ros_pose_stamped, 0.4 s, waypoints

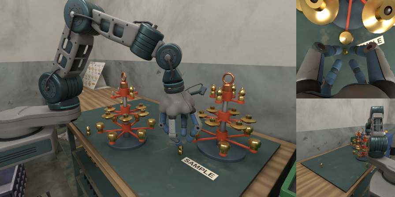R 468 -436 78, 16 -7 -98, -91 -39 -12, 34, tips 0 -27 157, 26 0 157, 0 26 157, -27 0 157. Base. Camera 87 -739 339, 61 75 -26, 78 -63 -1
pose: {position: {x: 0.4683, y: -0.4365, z: 0.0778}, orientation: {x: -0.830, y: 0.550, z: -0.088, w: 0.013}}
gripper: {position: 0.0338}
thumb: {thumb_x: 0.0000, thumb_y: -0.0267, thumb_z: 0.1570}
index: {index_x: 0.0261, index_y: 0.0000, index_z: 0.1574}
middle: {middle_x: 0.0000, middle_y: 0.0261, middle_z: 0.1573}
ring: {ring_x: -0.0266, ring_y: 0.0000, ring_z: 0.1573}
base: {forward: 0.0000, left: 0.0000, turn_left: 0.000}

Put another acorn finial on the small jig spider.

pose: {position: {x: 0.4678, y: -0.4350, z: 0.0504}, orientation: {x: -0.828, y: 0.554, z: -0.087, w: 0.017}}
gripper: {position: 0.0253}
thumb: {thumb_x: 0.0000, thumb_y: -0.0227, thumb_z: 0.1570}
index: {index_x: 0.0211, index_y: 0.0000, index_z: 0.1574}
middle: {middle_x: 0.0000, middle_y: 0.0221, middle_z: 0.1573}
ring: {ring_x: -0.0216, ring_y: 0.0000, ring_z: 0.1573}
